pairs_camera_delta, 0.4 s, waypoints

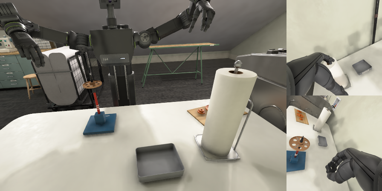R -414 -125 520, 4 89 45, 79 25 -56, 19, tips 12 23 104, 20 56 106, 5 53 105, -9 36 47, -18 35 43. L 222 -275 547, -23 92 32, -20 -37 91, 81, tips 13 11 103, 20 -89 104, 5 -90 105, -8 -34 56, -18 -33 50. Base. Camera 487, -4 -89 -45

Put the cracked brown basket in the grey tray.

R: position x=+0 y=+0 z=+0 grip=-15 thumb thumb_x=+2 thumb_y=+9 thumb_z=-2 index index_x=-2 index_y=-9 index_z=-3 middle middle_x=+0 middle_y=-1 middle_z=-1 ring ring_x=+0 ring_y=-1 ring_z=+0 little little_x=+0 little_y=+0 little_z=+0 | L: position x=-33 y=+59 z=+12 rotation rx=-3.2 ry=+4.1 rz=+17.4 thumb thumb_x=+0 thumb_y=+0 thumb_z=+0 index index_x=+0 index_y=+0 index_z=+0 ring ring_x=+0 ring_y=+0 ring_z=+0 little little_x=+1 little_y=+0 little_z=+1 | base forward=+0 left=+0 turn_left=+0.0
